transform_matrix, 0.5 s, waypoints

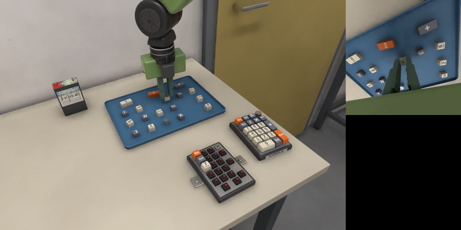R 860 -123 20, 0 0 -100, -82 -58 0, 14. Base. Camera 655 434 452, 24 -72 -65, -96 -28 -5
matrix: 0.577 -0.817 0.000 0.860 -0.817 -0.577 -0.004 -0.123 0.003 0.002 -1.000 0.020; gripper: 0.014
base: 0.000 0.000 0.000

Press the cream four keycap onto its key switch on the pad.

matrix: 0.614 -0.789 0.000 0.810 -0.789 -0.614 0.001 -0.054 -0.001 -0.001 -1.000 0.049; gripper: 0.000
